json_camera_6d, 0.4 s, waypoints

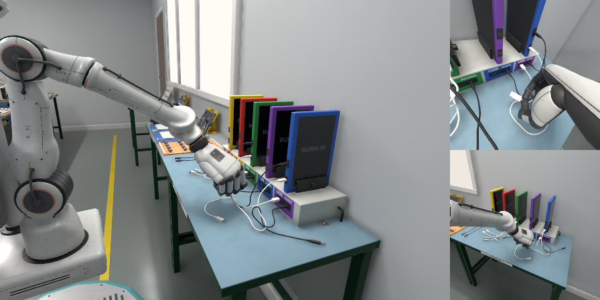R 18 143 877, 12 81 57, 83 24 -51, 0, tips 24 55 155, 27 74 157, 10 63 95, -15 59 84, -31 58 76. Base. Camera 452, 2 -95 -30
{"arm": {"position": [0.018, 0.143, 0.877], "rotation": [0.550, -0.530, 0.645, 0.827, 0.238, -0.510], "gripper": 0.000, "thumb": [0.024, 0.055, 0.155], "index": [0.027, 0.074, 0.157], "middle": [0.010, 0.063, 0.095], "ring": [-0.015, 0.059, 0.084], "little": [-0.031, 0.058, 0.076]}, "base": [0.000, 0.000, 0.000]}

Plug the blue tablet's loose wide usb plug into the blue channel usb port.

{"arm": {"position": [0.046, 0.139, 0.909], "rotation": [0.759, -0.477, 0.443, 0.624, 0.337, -0.705], "gripper": 0.000, "thumb": [0.027, 0.068, 0.148], "index": [0.029, 0.061, 0.149], "middle": [0.010, 0.063, 0.092], "ring": [-0.015, 0.060, 0.082], "little": [-0.030, 0.058, 0.075]}, "base": [0.000, -0.001, 0.000]}
